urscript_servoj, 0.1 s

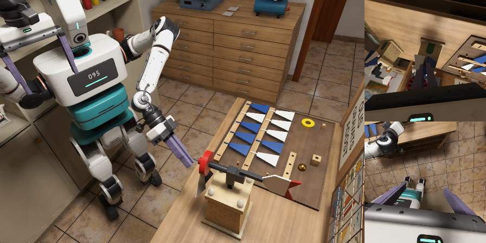R joints 166 23 -124 73 -27 115 -136, 330 -172 516, 0 0 -100, 0 -100 0, 128. L joints 122 7 -126 88 71 -58 -51, 653 50 215, 75 9 -66, -44 81 -39, 9. Torso joints 377. Base. Camera 1049 -259 888, -58 44 -69, 66 75 -8
servoj([2.8911, 0.4001, -2.1575, 1.2786, -0.4762, 2.0113, -2.3823]) # right
rq_move(0) # right
servoj([2.1294, 0.1199, -2.2032, 1.5430, 1.2368, -1.0195, -0.8874]) # left
rq_move(236) # left
set_torso([0.377])
set_base([0.000, 0.000, 0.0000])

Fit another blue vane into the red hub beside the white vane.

servoj([2.1102, 0.2280, -2.2101, 1.6946, 1.1032, -1.0700, -0.4514]) # left
set_base([0.000, 0.000, 0.0001])
